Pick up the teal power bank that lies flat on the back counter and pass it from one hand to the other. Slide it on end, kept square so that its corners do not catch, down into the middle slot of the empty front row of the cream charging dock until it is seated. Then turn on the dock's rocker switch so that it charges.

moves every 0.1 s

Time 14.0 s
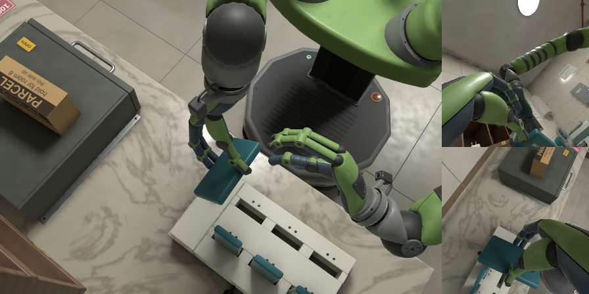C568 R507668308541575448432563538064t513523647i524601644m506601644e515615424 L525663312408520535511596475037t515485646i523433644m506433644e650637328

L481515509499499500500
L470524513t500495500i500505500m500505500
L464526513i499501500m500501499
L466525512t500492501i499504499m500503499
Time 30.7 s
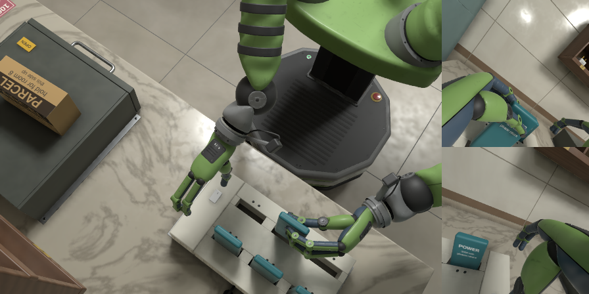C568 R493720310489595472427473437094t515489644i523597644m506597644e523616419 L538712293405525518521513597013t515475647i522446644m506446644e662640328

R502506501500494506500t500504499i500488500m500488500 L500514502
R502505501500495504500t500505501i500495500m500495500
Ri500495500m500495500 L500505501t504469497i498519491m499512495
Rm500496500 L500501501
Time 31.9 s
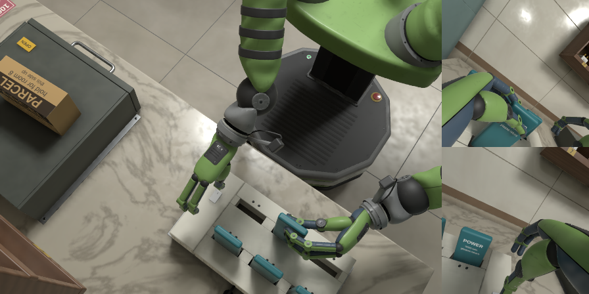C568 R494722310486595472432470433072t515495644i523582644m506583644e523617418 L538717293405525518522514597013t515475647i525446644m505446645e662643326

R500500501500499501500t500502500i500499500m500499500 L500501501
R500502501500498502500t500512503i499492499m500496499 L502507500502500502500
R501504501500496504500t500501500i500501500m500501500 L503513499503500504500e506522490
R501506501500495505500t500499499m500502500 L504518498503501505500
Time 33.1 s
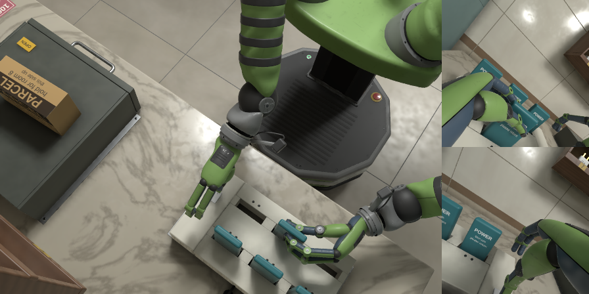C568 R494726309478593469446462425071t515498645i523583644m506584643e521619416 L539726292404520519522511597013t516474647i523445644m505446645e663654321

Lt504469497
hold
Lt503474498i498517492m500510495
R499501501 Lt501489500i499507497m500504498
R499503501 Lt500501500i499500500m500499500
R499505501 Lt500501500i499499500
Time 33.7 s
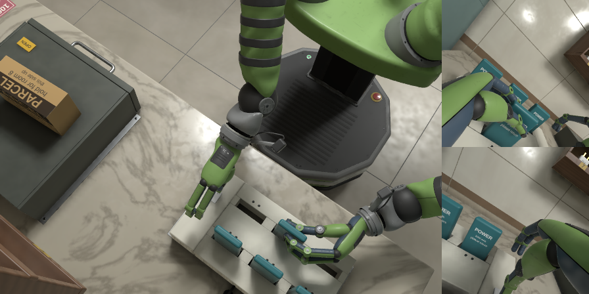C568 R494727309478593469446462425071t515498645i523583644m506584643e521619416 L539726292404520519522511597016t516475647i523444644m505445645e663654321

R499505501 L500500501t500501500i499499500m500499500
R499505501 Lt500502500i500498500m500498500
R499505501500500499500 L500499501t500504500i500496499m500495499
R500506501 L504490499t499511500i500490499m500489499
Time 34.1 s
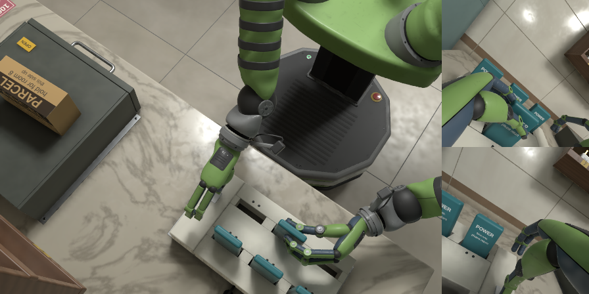C568 R494729309478593470446462425071t515498645i523583644m506584643e520620415 L539726292404520519522511597020t516478647i523442644m505443645e663654321

R500506501 L509479496t499511500i500490500m500489499
R500505501 L518464491e518473515
R500504501 L525453488t500501500m501498500e524465522
R500504501 L533446487e529460528
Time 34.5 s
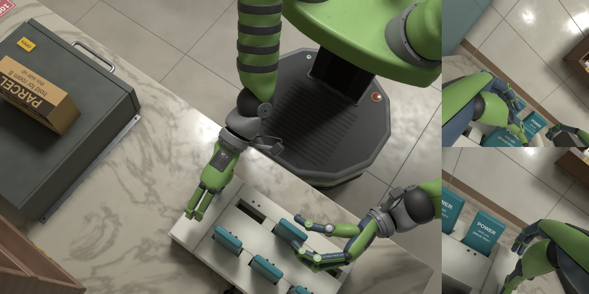C568 R494731309479593470446463425071t515498645i523583644m506584643e520621414 L542720290404520519522511597042t515489647i523432644m505431644e667647325

R500504501 L537444488t500498500
Rt500501500 L538449491
R499501501 L536455493
L526469496
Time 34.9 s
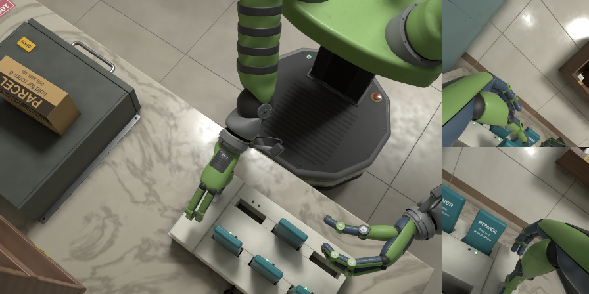C568 R494732309479593470446463425071t515498644i523583644m506584643e520622413 L555702286404520519521511597040t515487647i523432644m506432644e676634336

hold
hold
hold
R499501502
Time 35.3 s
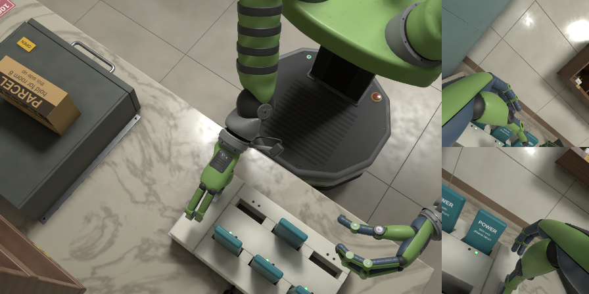C568 R494732309479593470446463425071t515498644i523583644m506584643e520622413 L559697285404520519522511597040t515487647i523432644m506432644e677630339

hold
hold
R499486502t500496499i500505500m500505500
R499471504t500489498i500510500m500510500
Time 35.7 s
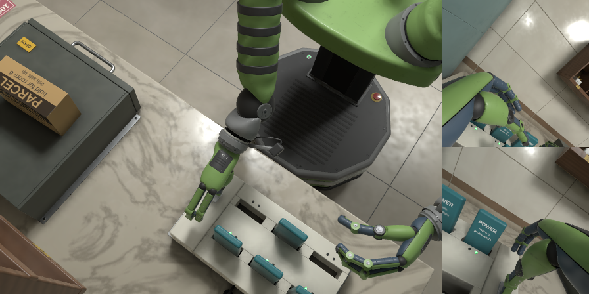C568 R494732309479593470446463425071t515498645i523584644m506584643e520622414 L559697285404520519522511597040t515487647i523432644m506432644e677630339

R499453509t500484500i500511500m500511500e511474523 L500498502
R499443515t500489501
R498440521
R497442526t500501500
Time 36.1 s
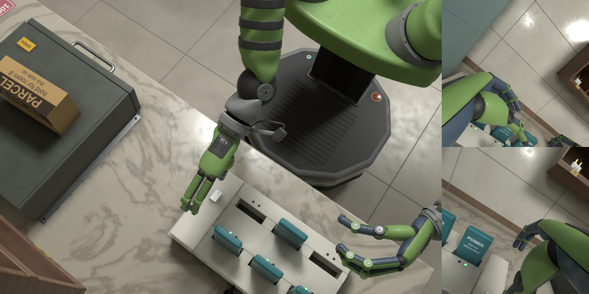C568 R494719311478593469446463425096t515484645i523595644m506595643e522613423 L559697285404520519522511597040t515487647i523432644m506432644e677630340

R496450528
R497459527
R497474520
R498486512
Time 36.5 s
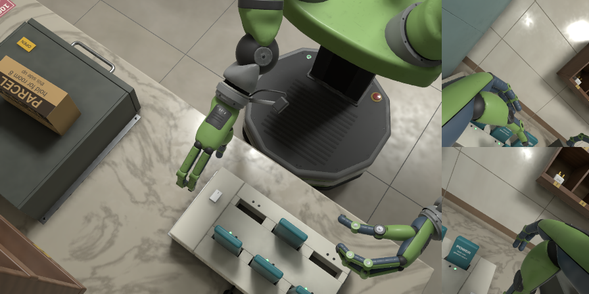C568 R493702320479593469446463425094t515487645i523595644m506596643e522604435 L559697285404520519522511597040t515487647i523432644m506432644e677630340

hold
hold
hold
hold
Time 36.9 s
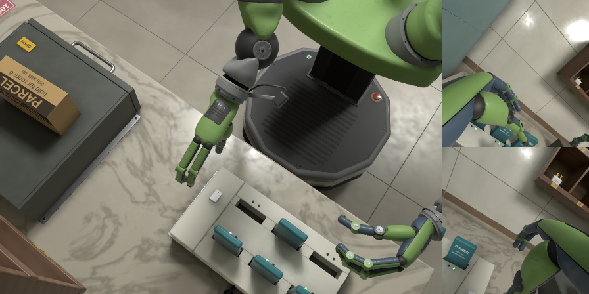C568 R493701321479593470446463425095t515486645i523595644m506596643e523604436 L559697285404520519522511597040t515487647i523432644m506432644e677630339

hold
hold
hold
hold
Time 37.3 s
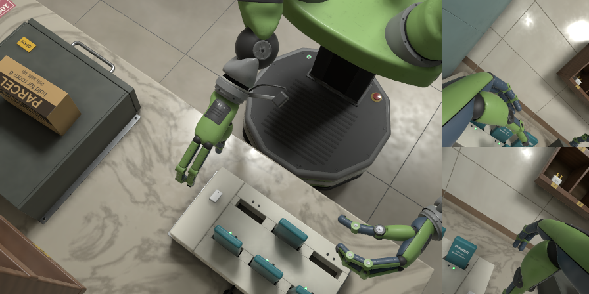C568 R492701321479593470446463425095t515486645i523595644m506596643e523604436 L559697285404520519522511597040t515487647i523432644m506432644e677630340

hold
hold
hold
hold
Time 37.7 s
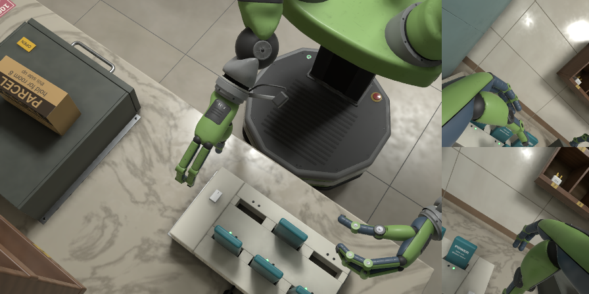C568 R492701321479593470446463425095t515486645i523595644m506596643e523604436 L559697285404520519522511597040t515487647i523432644m506432644e677630340

hold
hold
hold
hold
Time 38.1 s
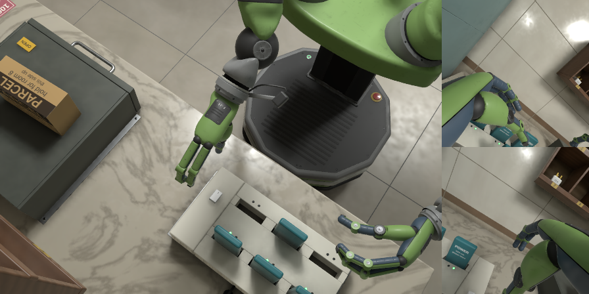C568 R493701321479593470446463425095t515486645i523595644m506596643e523604436 L559697285404520519522511597040t515487647i523432644m506432644e677630340

done
